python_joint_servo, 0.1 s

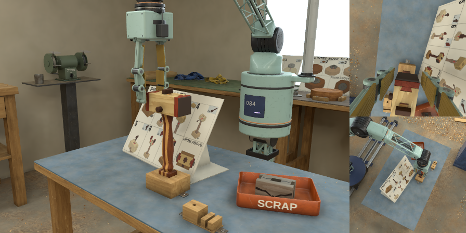R joints -7 54 61 0 65 -83, 1020 127 297, 0 0 -100, -100 0 0, 70. Torso joints 165. Base. Camera 1706 853 463, -72 -66 -23, -68 74 0
arm.servo_j([-0.127, 0.947, 1.066, 0.003, 1.127, -1.448])
arm.gripper.move(0.070)
torso.move(0.165)
base.move(0.000, 0.000, 0.000)

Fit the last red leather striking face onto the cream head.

arm.servo_j([-0.126, 0.936, 1.056, 0.003, 1.147, -1.449])
